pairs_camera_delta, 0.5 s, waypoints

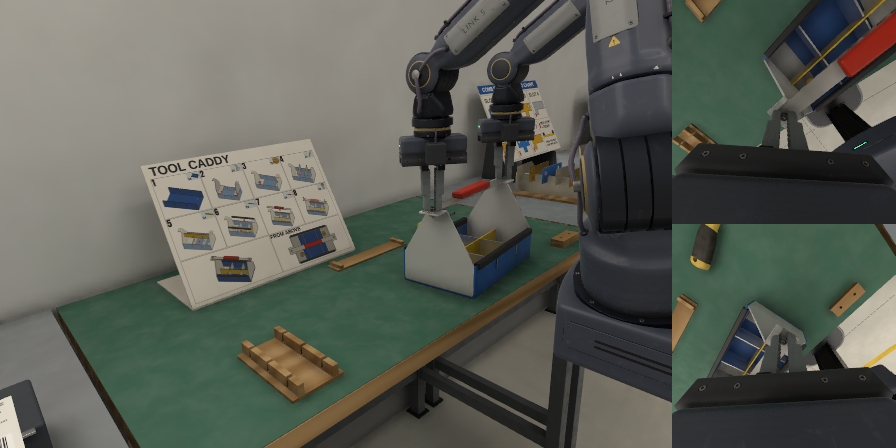R 377 -115 1036, 6 95 30, 100 -4 -9, 9. L 174 -38 833, 6 95 30, 100 -5 -4, 9. Base. Camera 1253, -6 -95 -30

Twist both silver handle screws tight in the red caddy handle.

R: position x=+0 y=+0 z=+0 rotation rx=+3.7 ry=+57.2 rz=+18.1 grip=-9 | L: position x=+1 y=+0 z=+0 rotation rx=+3.8 ry=+57.7 rz=+18.0 grip=-8 | base forward=+0 left=+0 turn_left=+0.0
